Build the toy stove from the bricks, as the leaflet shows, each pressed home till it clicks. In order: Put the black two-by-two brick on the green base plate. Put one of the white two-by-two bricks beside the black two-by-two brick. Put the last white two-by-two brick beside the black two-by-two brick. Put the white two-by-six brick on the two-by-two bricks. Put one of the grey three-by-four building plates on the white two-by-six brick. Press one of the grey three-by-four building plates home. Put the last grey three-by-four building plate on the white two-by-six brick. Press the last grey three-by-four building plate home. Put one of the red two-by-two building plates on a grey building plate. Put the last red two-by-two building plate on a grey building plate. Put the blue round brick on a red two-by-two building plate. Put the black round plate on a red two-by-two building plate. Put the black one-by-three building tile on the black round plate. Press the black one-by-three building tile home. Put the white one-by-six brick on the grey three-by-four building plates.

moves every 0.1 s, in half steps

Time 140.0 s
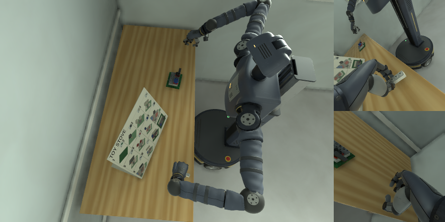C564 R555766514500600500403499523014t517527607i518567608m507544574r491540566l479539560e653690523 L529777295500600500463500407010t515466624i523441625m505442625r491460559l479461554e590708257

L495466592500470500500
L493474599500470500500t502474489r499499499l500499499
L494482604502470500500
L494488606502470500500
L494490606500470500500r500498499l500499499
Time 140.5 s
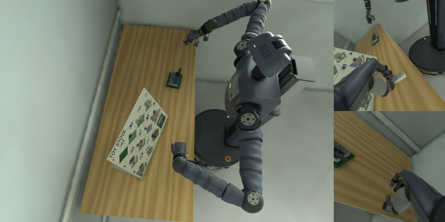C564 R555766514500600500403500523014t517527607i518567608m507544574r491540566l479539560e653690523 L527769323500600500493500400010t515466624i523441625m506442625r490460557l479459552e587709257

L494492604500468500500
L494494606502468500500
Re502500499 L494494606502470500500e440514518
L494494606502470500500
L494496606502470500500
